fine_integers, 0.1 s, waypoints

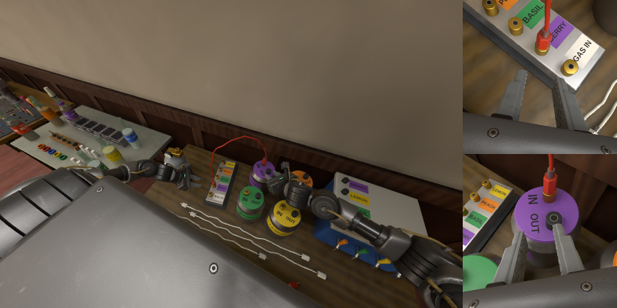R 544 52 990, 58 53 -62, 75 -64 16, 31. L 401 393 858, 46 -46 -76, -75 -66 -6, 31. Base. Camera 117 36 1610, 56 30 -77, 47 -88 0
54371,5216,99004,-23488,-11952,-12346,3090,40122,39330,85806,24886,-11619,9543,3108,0,0,0

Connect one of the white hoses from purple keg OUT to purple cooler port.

47009,2426,97741,-23573,-13589,-12527,3090,37355,42452,86222,25547,-13221,7928,3107,2,0,6
